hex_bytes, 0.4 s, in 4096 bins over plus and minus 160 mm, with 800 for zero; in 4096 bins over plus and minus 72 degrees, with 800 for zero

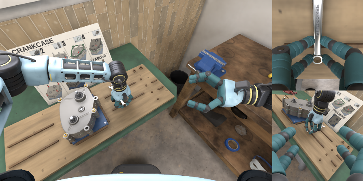R 189 351 240, -93 27 26, 16 -34 93, 70, tips 18 -43 129, 19 43 130, -19 43 129, -19 -43 130. L -69 560 315, 0 100 0, 84 0 54, 6, tips 18 11 130, 19 -11 131, -19 -14 131, -19 14 131. Base. Head 0 55. Camera 604, 0 82 57, 100 0 0

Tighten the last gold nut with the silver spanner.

8008008008008008006058008008008008008008008008008008008007FE8037A0800800800FFF800800800800800800800800800800800800800800800800800
